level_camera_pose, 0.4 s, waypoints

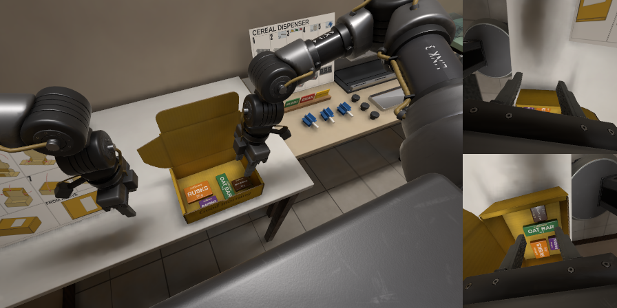R 37 549 353, -16 99 -6, 39 0 -92, 51. L -258 530 232, 0 100 0, -23 0 97, 60. Base. Camera 676, 0 81 58, 100 0 0
R509637338484599494539500408051 L436632308500600500477500597060 B500500500

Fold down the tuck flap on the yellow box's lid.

R507638326495600498539500408034 L442618314537592513470498595036
